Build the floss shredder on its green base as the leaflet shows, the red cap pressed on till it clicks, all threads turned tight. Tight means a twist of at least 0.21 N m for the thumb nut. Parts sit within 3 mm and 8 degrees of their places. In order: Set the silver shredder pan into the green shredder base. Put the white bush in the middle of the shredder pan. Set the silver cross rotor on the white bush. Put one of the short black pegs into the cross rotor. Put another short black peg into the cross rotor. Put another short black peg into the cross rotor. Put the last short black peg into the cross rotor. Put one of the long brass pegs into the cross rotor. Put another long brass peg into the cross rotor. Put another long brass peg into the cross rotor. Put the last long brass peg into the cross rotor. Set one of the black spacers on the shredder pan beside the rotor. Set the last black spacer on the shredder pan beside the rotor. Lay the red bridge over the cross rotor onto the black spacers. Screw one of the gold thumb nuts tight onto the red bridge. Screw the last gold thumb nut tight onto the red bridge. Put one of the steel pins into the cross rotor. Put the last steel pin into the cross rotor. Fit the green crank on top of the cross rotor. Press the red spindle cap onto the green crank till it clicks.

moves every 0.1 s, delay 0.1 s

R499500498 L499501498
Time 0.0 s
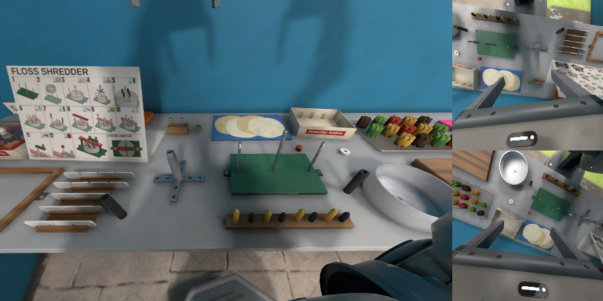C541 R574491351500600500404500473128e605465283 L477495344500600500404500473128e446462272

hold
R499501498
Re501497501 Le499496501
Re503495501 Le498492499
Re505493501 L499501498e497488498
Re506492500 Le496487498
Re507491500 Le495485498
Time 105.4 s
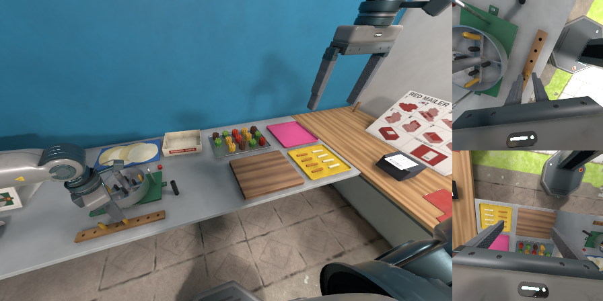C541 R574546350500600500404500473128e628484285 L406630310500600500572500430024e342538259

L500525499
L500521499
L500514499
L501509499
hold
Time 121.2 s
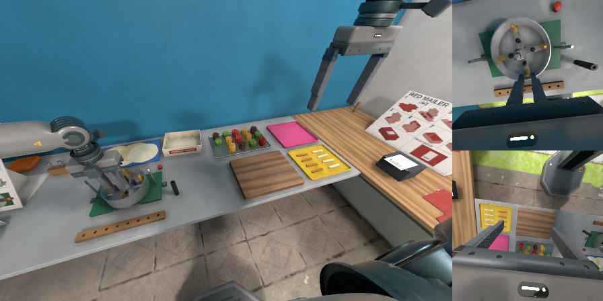C541 R574546350500600500404500473128e628484285 L399621332500600500595500530025e348530268

L546499512500486500500
L556503514500482500500
L561504516500480500500
L563503516500480500500e541493546
L561503516500480500500e544493544
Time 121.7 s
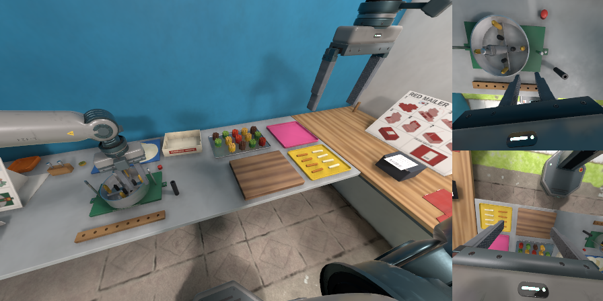C541 R574546350500600500404500473128e628484285 L418620337500600500587500550039e358528282

L555503514500482500500
L546503511501485499500
L531502507501490499500
L518501504501494499500
L508500501
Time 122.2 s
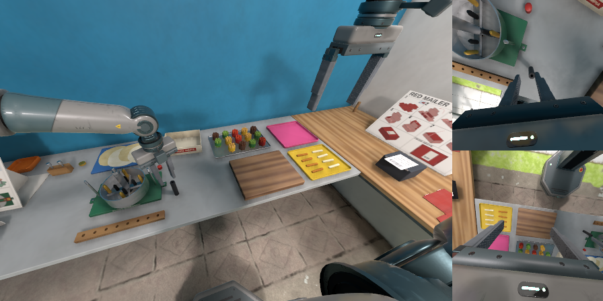C541 R574546350500600500404500473128e628484284 L441621343500600500571500570039e375526298

L503500500
hold
L500501499500500500500
hold
hold
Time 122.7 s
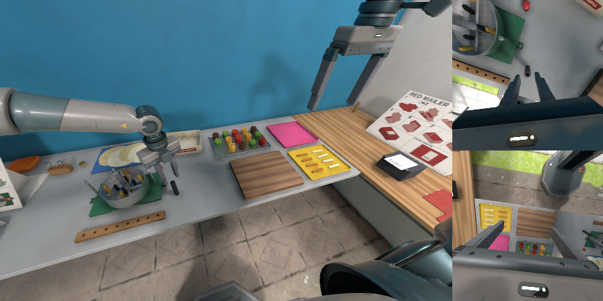C541 R574546350500600500404500473128e628484284 L443621344500600500569500572039e377526299

hold
L499510499
L499519499
L499526499
L499526499
L499521499
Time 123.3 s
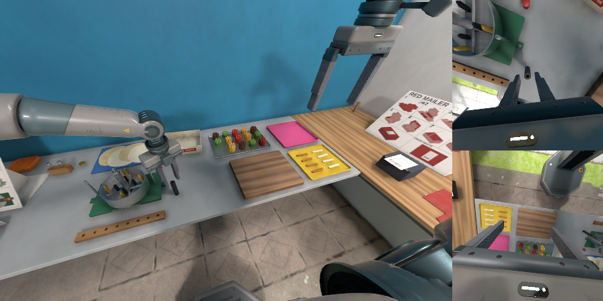C541 R574546350500600500404500473128e628484284 L443626344500600500569500572039e377529300

L500514499
L500507498
hold
L499501499
hold
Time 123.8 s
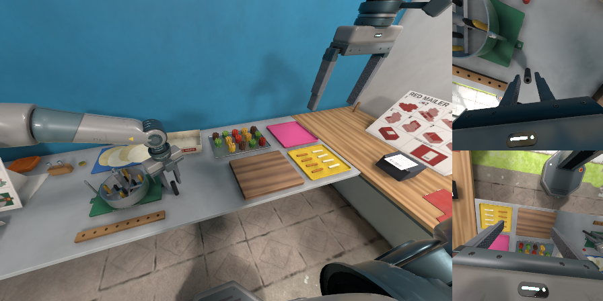C541 R574546350500600500404500473128e628484284 L443632344500600500569500572039e377532301

L499501499500500500461
hold
hold
hold
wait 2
L500493499
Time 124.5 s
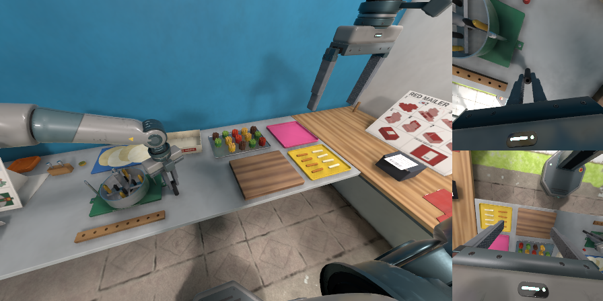C541 R574546350500600500404500473128e628484284 L443632344500600500569500572019e377533301

L500485499
L500471499e499480494
L499460499e499474492
L497452500500498500500e498471489
L494452500499496500500e497473488
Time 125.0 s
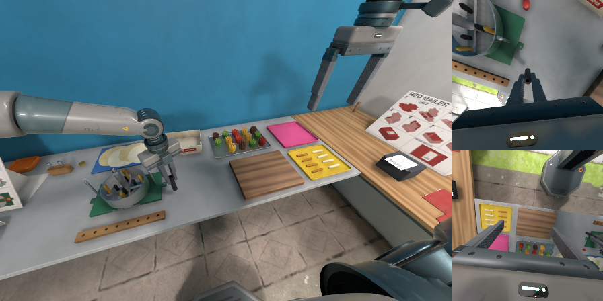C541 R574546350500600500404500473128e628484284 L443619344500600500569500572019e377524298

L486460503500491500500
L478469506500485500500
L471476508500481500500
L469479510500479500500
L468480510500479500500
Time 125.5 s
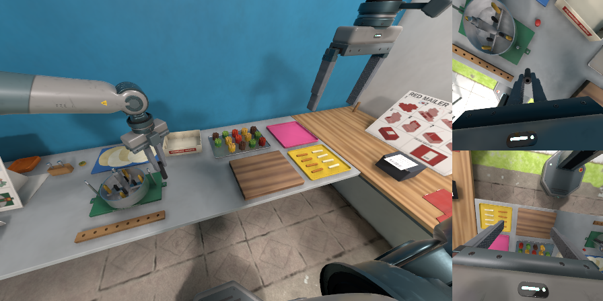C541 R574546350500600500404500473128e628484285 L435605347500600500554500584019e373518293

L469482509500479500500
L473484507500482500500
L477487506500485500500
L485491504500490500500
L491496502500494501500
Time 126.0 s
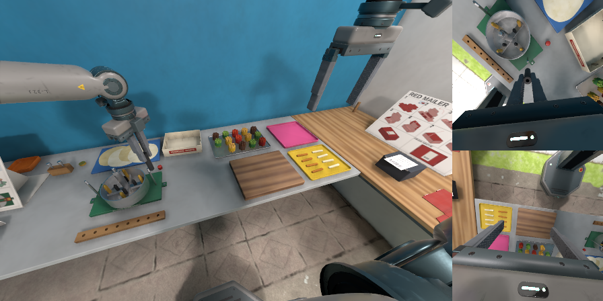C541 R574546350500600500404500473128e628484284 L423597351501600500528500596019e369515287

hold
hold
L499500499
hold
hold
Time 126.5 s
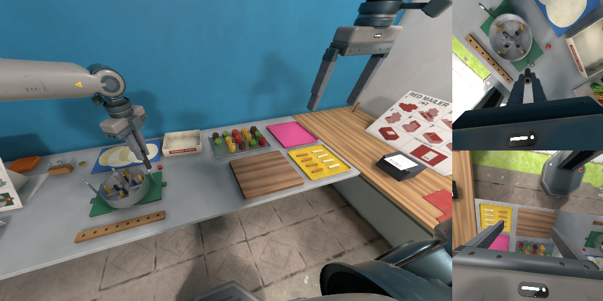C541 R574546350500600500404500473128e628484284 L421597352500600500524500597019e369514287

L500500499
hold
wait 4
L495501501
L491501504
L488502505500499499500
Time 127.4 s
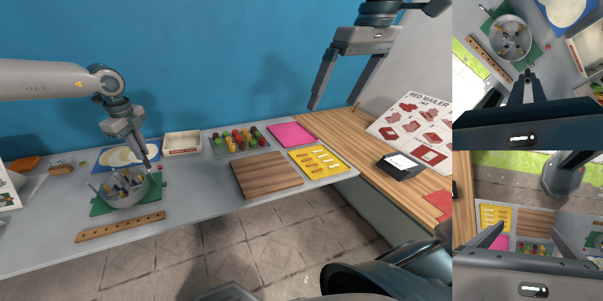C541 R574546350500600500404500473128e628484284 L421596352500600500525500597019e369514287

L489504505
L492507503
L496509500
L499510499
L500510498
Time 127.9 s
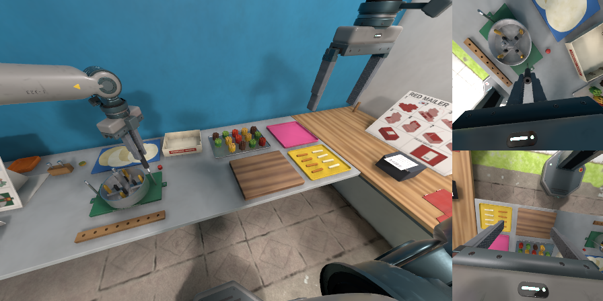C541 R574546350500600500404500473128e628484284 L417599354501600500524500597019e367516287

L500509499
L500508499
hold
hold
hold
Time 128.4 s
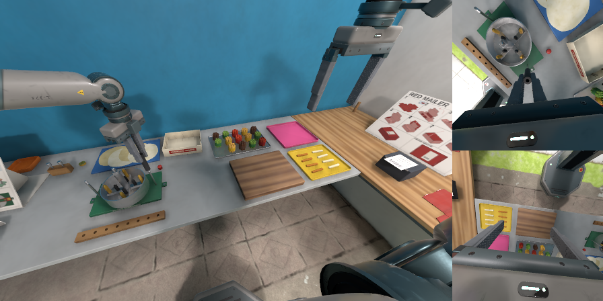C541 R574546350500600500404500473128e628484284 L417602354501600500524500597019e367518287

hold
L499504498
L499508498
L499510499
L500508499
L499505500
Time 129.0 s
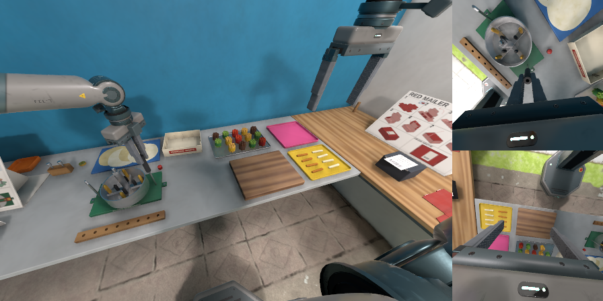C541 R574546350500600500404500473128e628484284 L417605354501600500524500597019e367519288

L498502500
L498502499
L498502498
L499502497
L500502496
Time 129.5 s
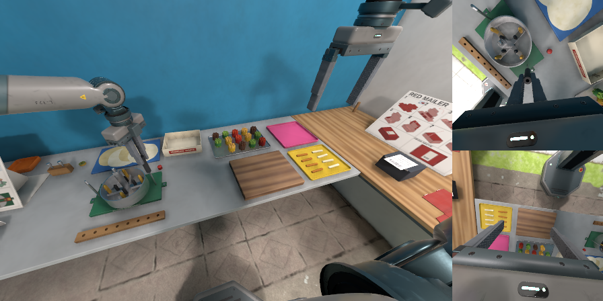C541 R574546350500600500404500473128e628484285 L417605354501600500524500597019e366520288

L501502497e504496502
L502502499
L501502500
L500502501
hold
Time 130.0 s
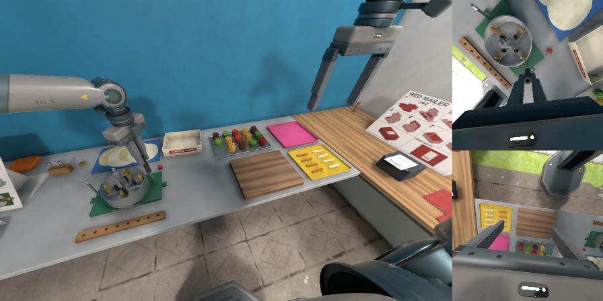C541 R574546350500600500404500473128e628484284 L417605354500600500524500597019e367518288

L498500499
L498500498
L498500497
L499500498
L500500498
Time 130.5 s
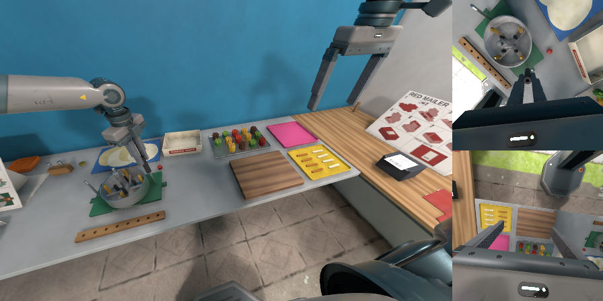C541 R574546350500600500404500473128e628484284 L417605354501600500524500597019e367519288

L500502498
L500504499
hold
hold
hold
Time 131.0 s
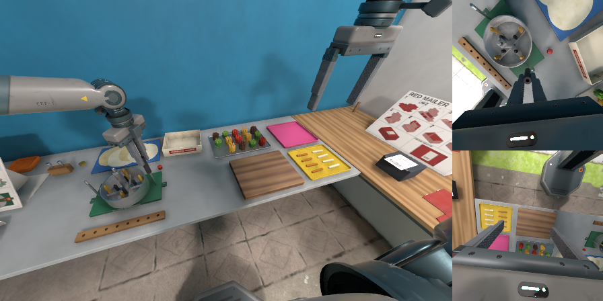C541 R574546350500600500404500473128e628484284 L417606354501600500524500597019e367519288

hold
L500507499
L500514499
L500526499
L500534499
L500541498
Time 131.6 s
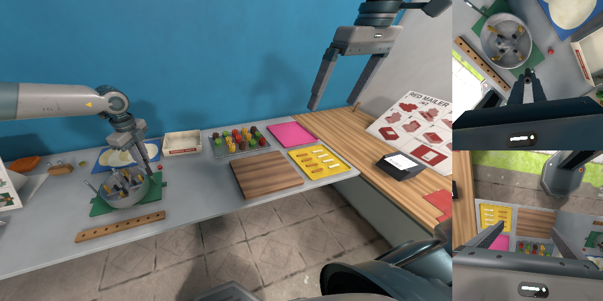C541 R574546350500600500404500473128e628484284 L417612354500600499524500597019e367521289

L500541499
L500534499
L500525499
L500516499
L499511498
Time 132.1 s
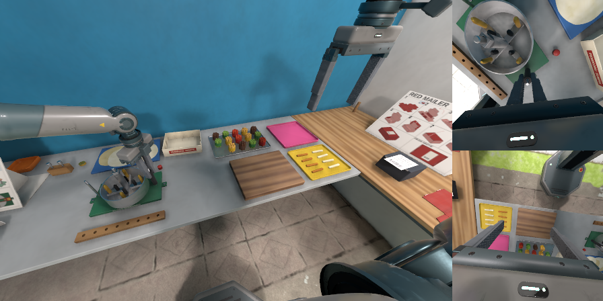C541 R574546350500600500404500473128e628484284 L417627354501600500524500597019e367530292

L499506499
hold
hold
L500502499500500500515
hold
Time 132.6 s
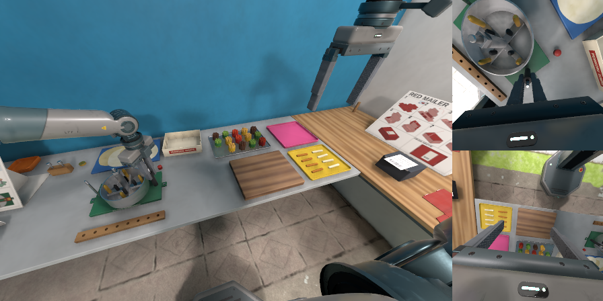C541 R574546350500600500404500473128e628484285 L417629354501600500524500597019e367532293

hold
hold
L500496498
L499489499
L499477499
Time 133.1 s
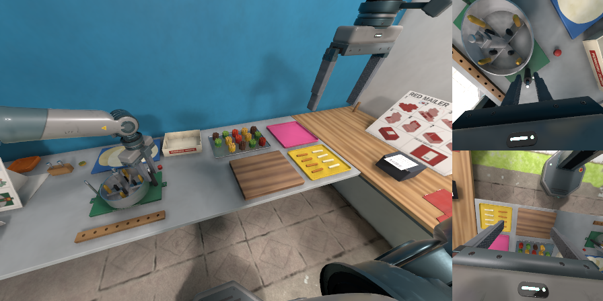C541 R574546350500600500404500473128e628484284 L417629354501600499524500597034e367532292

L499464499e501478494
L499458498
L496459496
L488466491500500500506
L476474484
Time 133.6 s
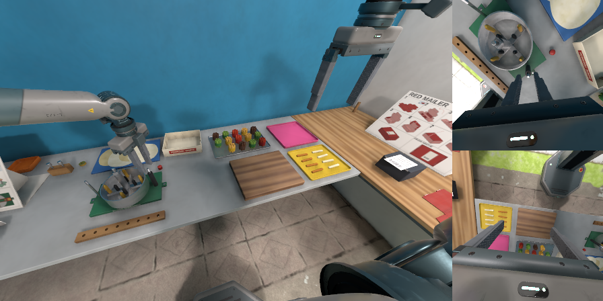C541 R574546350500600500404500473128e628484284 L416611353500600500524500597035e365522288

L463479477
L453481471500500500500
L448483468
L445488466e470500454
L445495466e471504453
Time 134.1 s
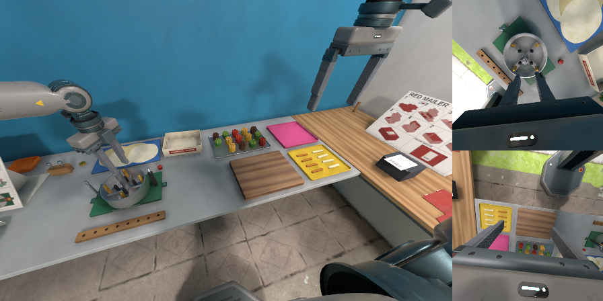C541 R574546350500600500404500473128e628484285 L398603343501600500524499597040e355520274

L445501465e473508453
L445506466e475513454
L444510466e477516455
L445512466e480517456
L445514466e482518456
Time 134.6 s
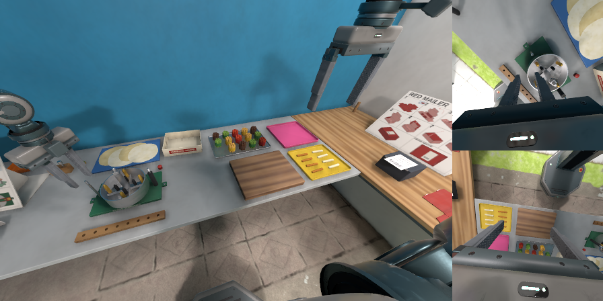C541 R574546350500600500404500473128e628484285 L373604328501600500524499597040e342524252

L446514466e485518458
L446514466
L445514466
L445514466
L446514466
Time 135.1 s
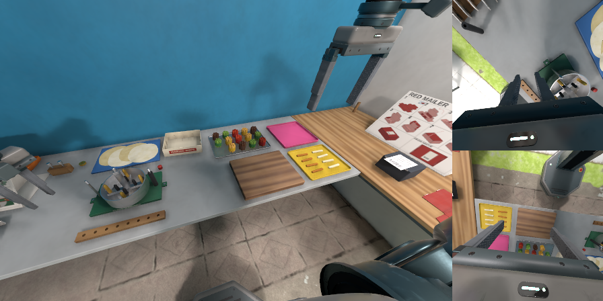C541 R574546351500600500404500473128e628484285 L345611312501600500524500597040e334535228

L446514466
L446514466
L446513466
L446514466
L446514467
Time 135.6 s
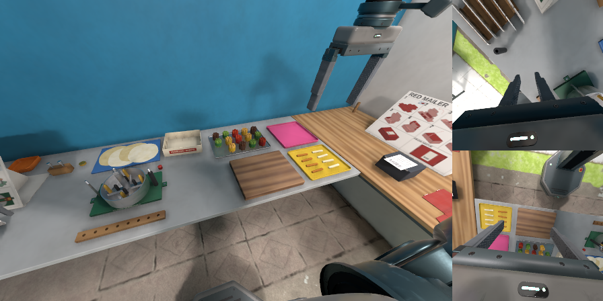C541 R574546351500600500404500473128e628484285 L323616299501600500524500597040e332543215

L450513469
L456511473
L466508479
L478505486
L489503492
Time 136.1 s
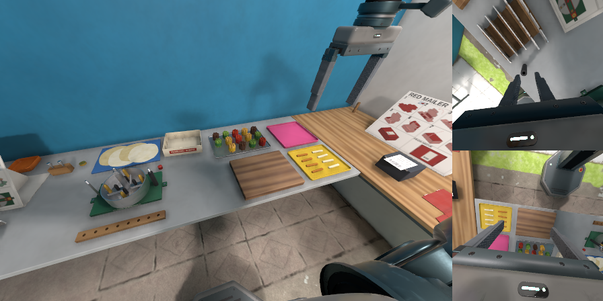C541 R574546351500600500404500473128e628484285 L303621287501600500524500597040e332548208

L496501496
hold
hold
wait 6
L502500500
hold
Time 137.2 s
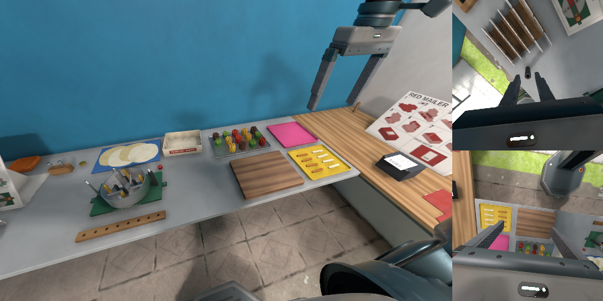C541 R574546351500600500404500473128e628484285 L300622286501600500524500597040e332548207

L502500500
hold
hold
L503503498
L505508498
L504516498
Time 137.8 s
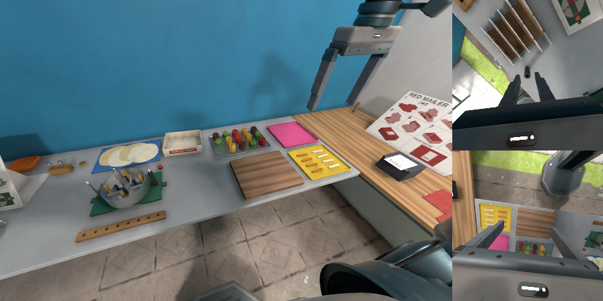C541 R574546351500600500404500473128e628484285 L301622286500600500524500597040e332548207

L503522498
L501522499
L501519499
L501513500
L501509499
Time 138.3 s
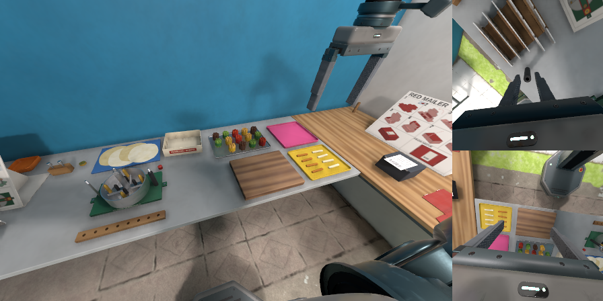C541 R574546351500600500404500473128e628484285 L302631285501600500524500597040e332550207

hold
hold
hold
L501500499500500501460
hold
hold
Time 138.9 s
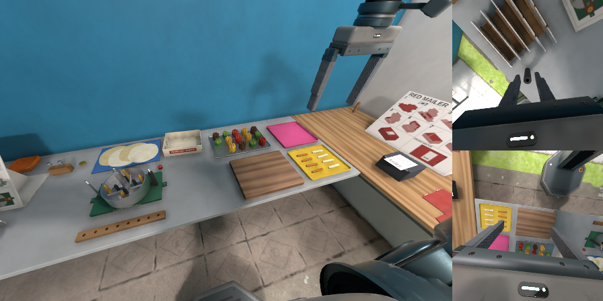C541 R574546351500600500404500473128e628484285 L302633285500600500524500597025e332550207

hold
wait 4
L501492499
L501483499
L501468500
L501456500
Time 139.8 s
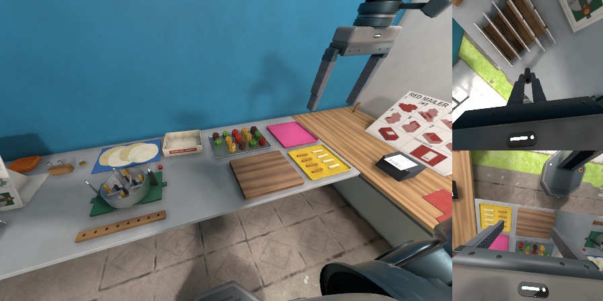C541 R574546351500600500404500473128e628484285 L302629285500600500524500597017e332550207

L504452502
L508456504500499499500e501487504
L519468512500496499500
L530478522500493500500
L541485531499491500500
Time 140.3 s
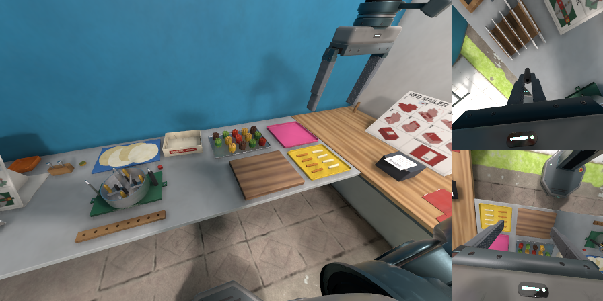C541 R574546351500600500404500473128e628484285 L307610290500600500520500598017e333545208

L548488536500489500500
L552489539500488500500
L554489539500488500500
L554488540500488499500e504479538
L553489540501488499500e506477541
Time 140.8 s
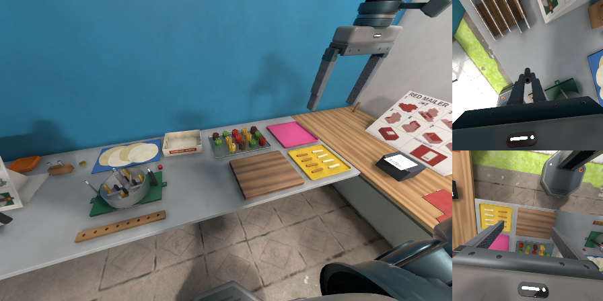C541 R574546351500600500404500473128e628484285 L330604307499600500502500600017e333538222

L553489540501487499500
L553489539501487500500
L553489539500487500500
L552489538500488499500
L547490535500490499500
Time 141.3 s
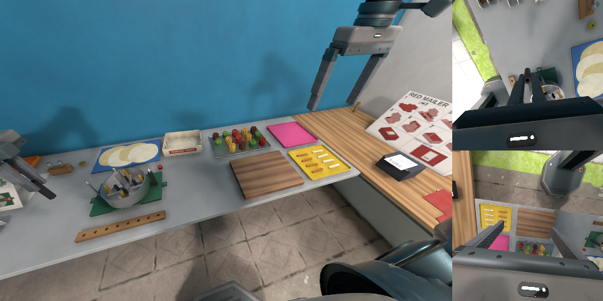C541 R574546351500600500404500473128e628484285 L351600323499600500483500599017e336531237

L539492529501491499500
L527494520501494500500e511488525
L517497511501496500500
L508498504
hold
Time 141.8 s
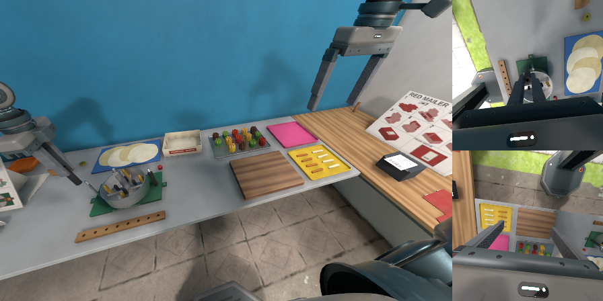C541 R574546350500600500404500473128e628484285 L365597334500600500473500596017e342525251

hold
hold
L500501499
hold
hold
L499501499
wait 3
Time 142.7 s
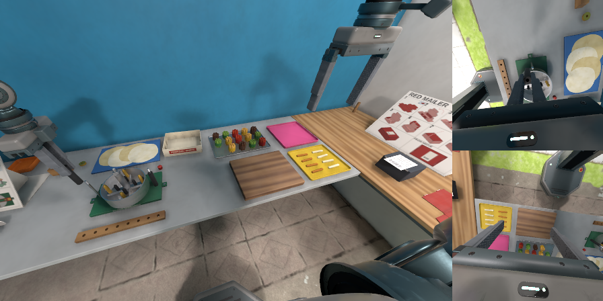C541 R574546350500600500404500473128e628484285 L365597334500600500473500596017e342525252

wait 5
L498501505
L497501511500500499500
L497504512
L498507509
L499510504
